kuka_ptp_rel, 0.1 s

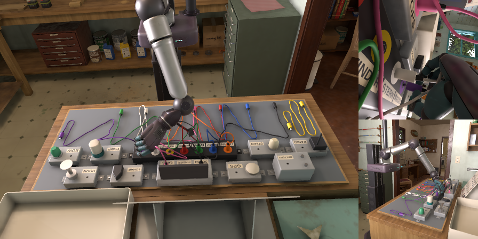R joints -1 73 16 74 75 -67 -104, 665 -79 968, -13 -81 -57, 98 -19 5, 3, tips 18 33 107, 19 56 109, 7 45 63, -10 43 56, -22 42 51. Torso joints 863. Base. Camera 1314 123 1708, -73 -4 -68, 0 100 -6

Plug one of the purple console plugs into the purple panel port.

PTP_REL {A1 -0.08, A2 0.09, A3 0.03, A4 -0.13, A5 0.05, A6 -0.05, A7 -0.04}
GRIP(0.0)
